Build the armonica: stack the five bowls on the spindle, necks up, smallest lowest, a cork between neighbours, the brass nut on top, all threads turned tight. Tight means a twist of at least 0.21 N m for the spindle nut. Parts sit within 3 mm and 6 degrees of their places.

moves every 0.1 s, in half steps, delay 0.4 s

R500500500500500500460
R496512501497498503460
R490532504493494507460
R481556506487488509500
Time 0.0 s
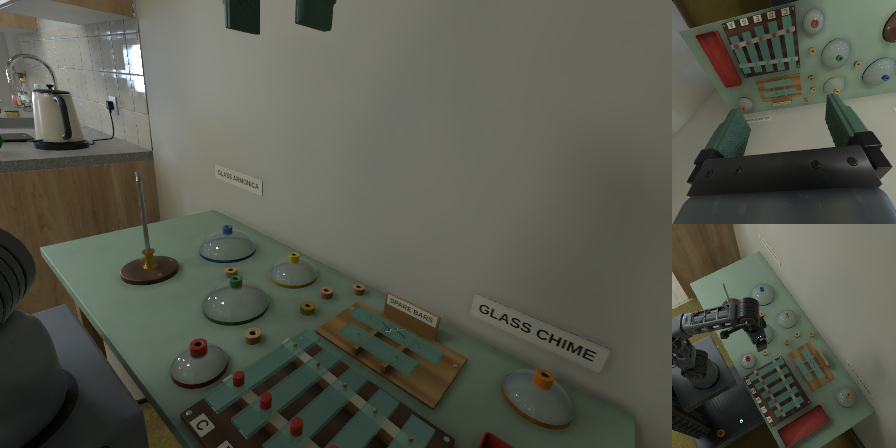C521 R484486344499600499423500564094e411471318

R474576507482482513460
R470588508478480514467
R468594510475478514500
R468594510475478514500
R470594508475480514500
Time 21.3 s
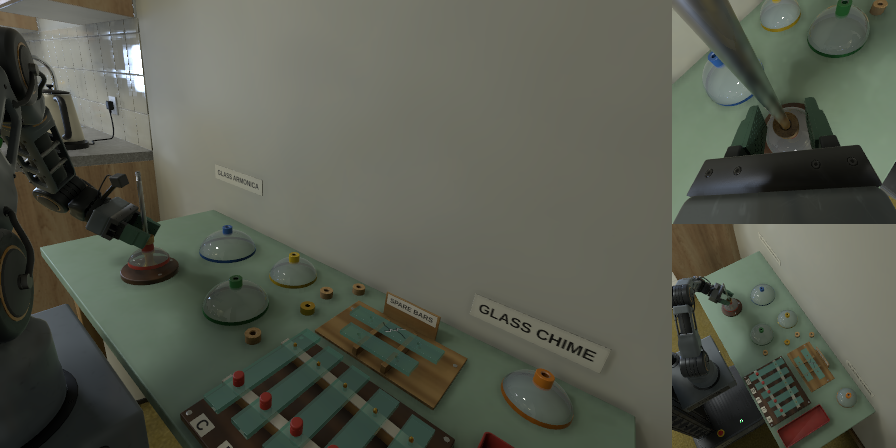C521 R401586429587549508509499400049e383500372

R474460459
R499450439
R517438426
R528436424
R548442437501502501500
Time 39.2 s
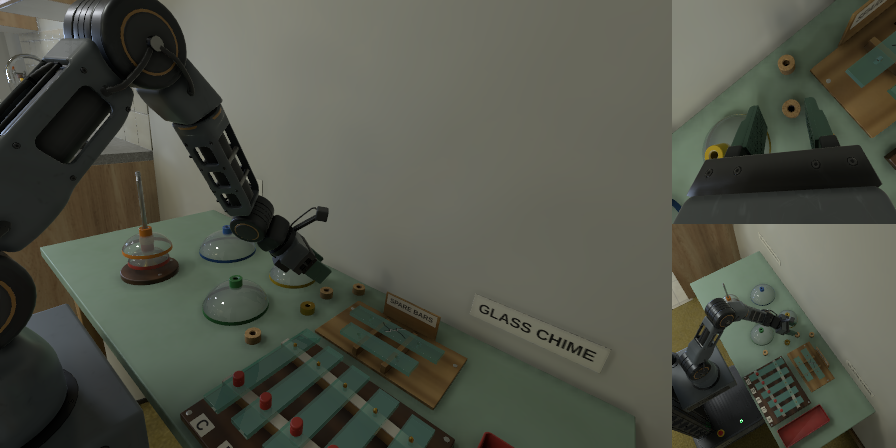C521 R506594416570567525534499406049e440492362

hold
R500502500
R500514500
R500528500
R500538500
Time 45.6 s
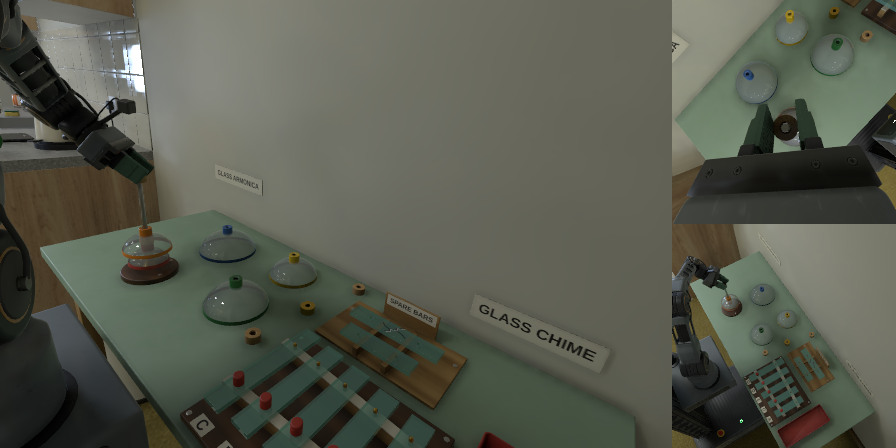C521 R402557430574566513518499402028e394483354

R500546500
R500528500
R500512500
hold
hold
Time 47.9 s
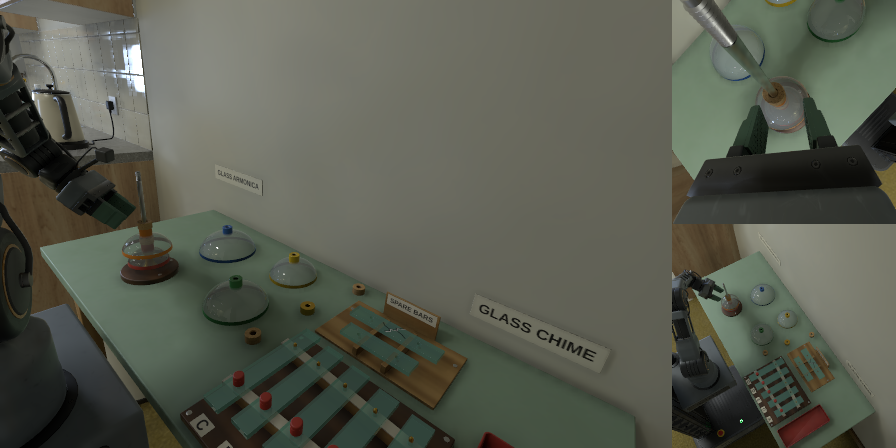C521 R391573418574566513519499402046e388485355

R607514484500502494500
R609514501500500492500
R610514511502500490500
R610512517502500490500
R609512523502500490500
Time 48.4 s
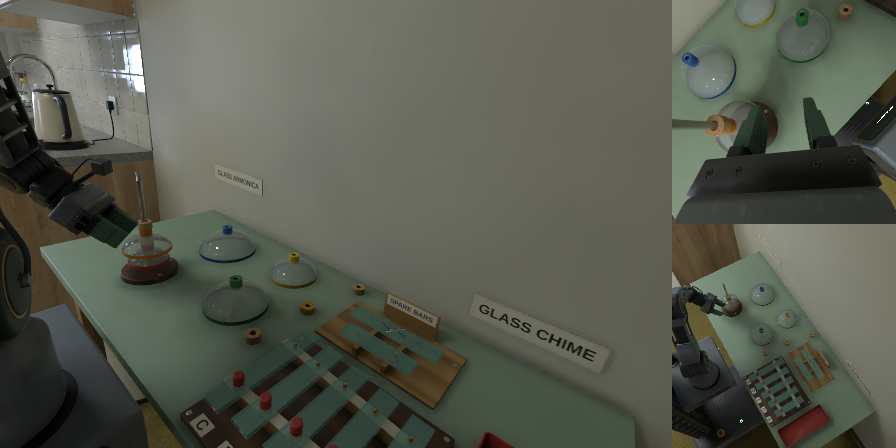C521 R408575404576564514518499402046e396479347

R609512528502500490500
R607512535502500493500
R603510542502500493500
R601508549502500493500
R596508556502498493500
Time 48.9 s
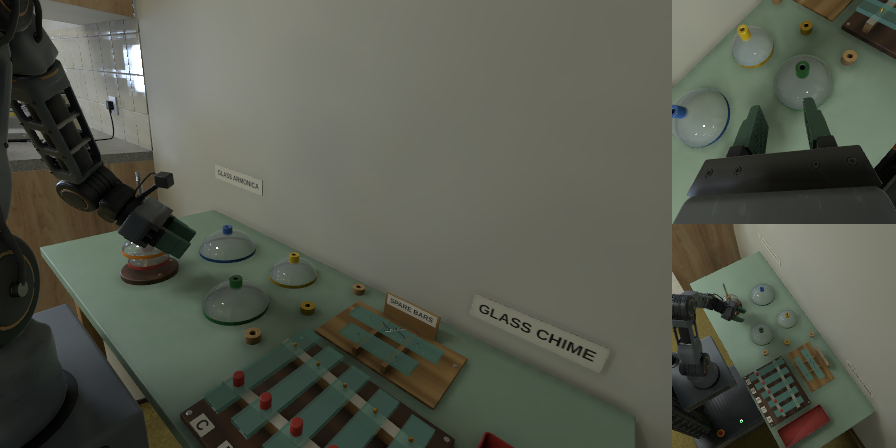C521 R438579407581557514518499402046e406480353

R593506561500498494500
R586506565500500494500
R583504568
R580504568502500496500
R567504556
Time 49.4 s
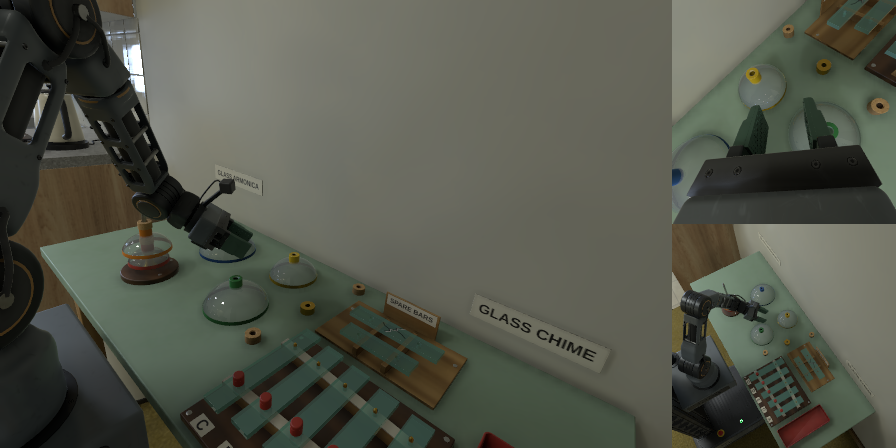C521 R467582421584553515518499402046e417487363

R546502539
R524500521
R508500509501498499500
hold
hold
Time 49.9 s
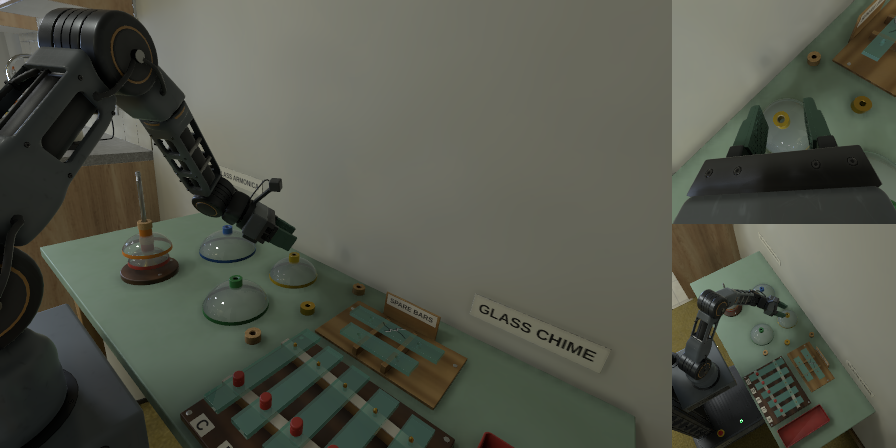C521 R484583434585551514517499401046e426495372

R500514500
R500528500
R500538500
R500540500
R500536500
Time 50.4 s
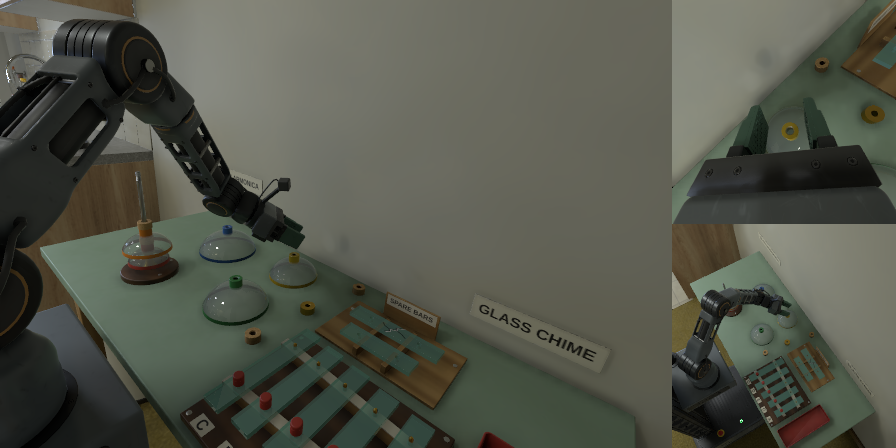C521 R486583436585550515518499402046e426497373

R500526500
R500514500
hold
hold
R500500500500500500460
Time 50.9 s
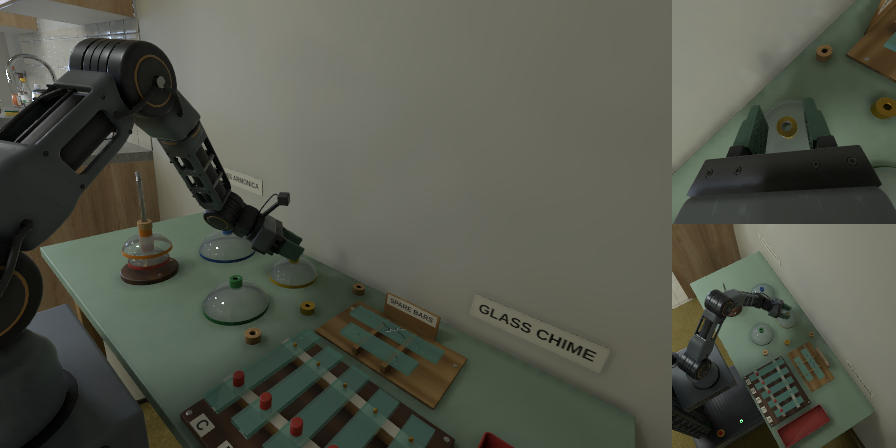C521 R486593436585550515518499402046e428502377

R500500500500500500460
R500500500500500500460
R500500500500500500460
R501500499500500500467
hold
hold
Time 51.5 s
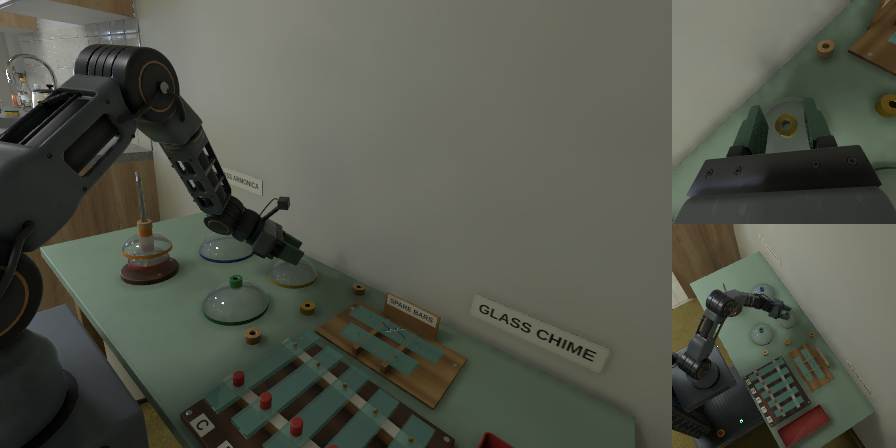C521 R486594436585550515518499402038e428502377

R500500500
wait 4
R499476499
R494450500
R477426499
R459416497
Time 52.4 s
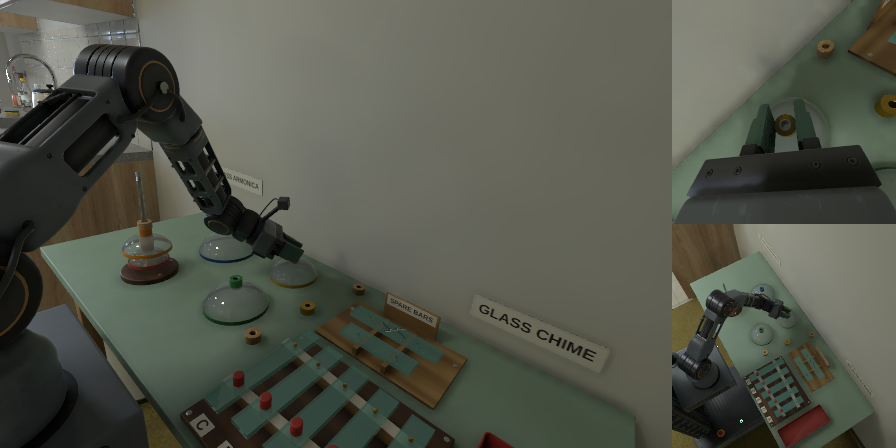C521 R486594436585550515518499402026e428502377

R438414494
R427416493
R421418493
R421420493
R423420492
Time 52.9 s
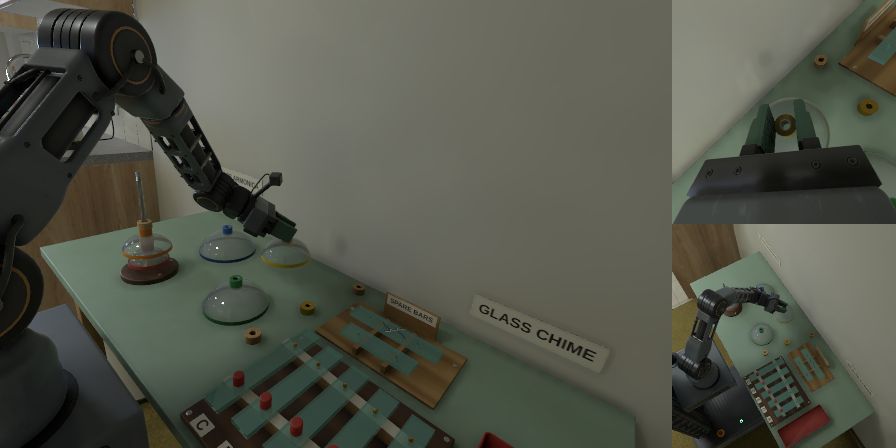C521 R478575435585550515518499402026e421491368

R422420495
R421418493
R421418493
R422418495
R421420496
